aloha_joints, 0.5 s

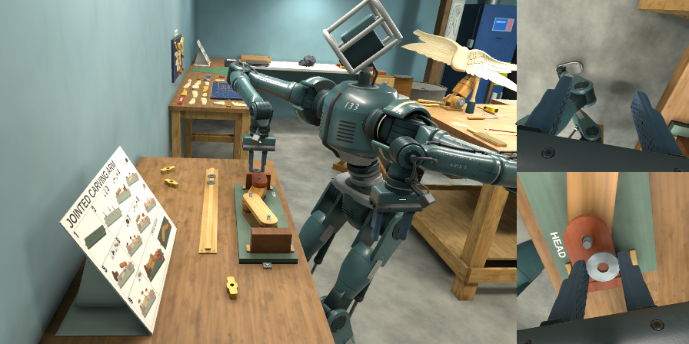R joints 108 45 -110 132 -85 76 17, 325 -148 118, 0 0 -100, 92 -39 0, 30. L joints 103 104 -93 130 93 -99 -84, 272 420 157, 0 0 -100, 94 -34 0, 60. Torso joints 376. Base. Camera 957 973 631, -46 -80 -38, -88 47 6
[1.792, 1.809, -1.629, 2.267, 1.631, -1.725, -1.458, 0.55, 1.888, 0.789, -1.928, 2.300, -1.492, 1.330, 0.296, 0.28, 0.376, 0.000, 0.000, 0.000]

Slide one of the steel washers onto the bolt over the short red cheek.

[1.793, 1.809, -1.629, 2.267, 1.632, -1.725, -1.458, 0.55, 1.861, 0.718, -1.916, 2.285, -1.502, 1.309, 0.354, 0.00, 0.376, 0.000, 0.000, 0.000]
